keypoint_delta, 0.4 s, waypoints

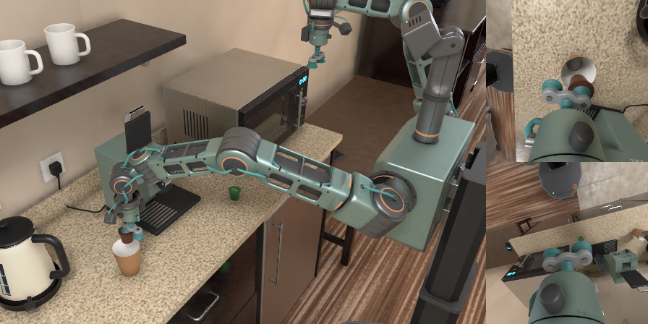R 210 520 1249, 0 100 0, -56 0 -83, 40. L -304 915 976, -1 100 0, -83 -1 55, 0. Camera 1073, 0 57 82, 100 -1 0

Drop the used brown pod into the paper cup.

R500500500 L491527499507501495507500495
